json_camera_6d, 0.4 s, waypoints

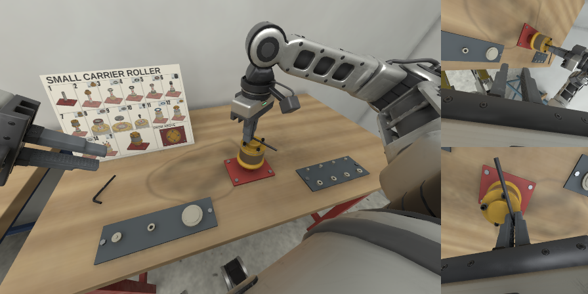R 76 -29 403, 0 71 70, -68 52 -53, 4. L -211 17 244, 63 28 73, 63 -73 -26, 23. Base. Camera 422, 0 -72 -70
{"right": {"position": [0.076, -0.029, 0.403], "rotation": [0.737, 0.473, -0.483, -0.676, 0.516, -0.526], "gripper": 0.004}, "left": {"position": [-0.211, 0.017, 0.244], "rotation": [-0.459, -0.625, 0.632, 0.631, -0.730, -0.263], "gripper": 0.023}, "base": [0.000, 0.000, 0.000]}

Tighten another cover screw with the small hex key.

{"right": {"position": [0.076, -0.030, 0.401], "rotation": [0.747, 0.464, -0.476, -0.665, 0.523, -0.533], "gripper": 0.000}, "left": {"position": [-0.211, 0.017, 0.244], "rotation": [-0.459, -0.624, 0.633, 0.631, -0.730, -0.263], "gripper": 0.023}, "base": [0.000, 0.000, 0.000]}
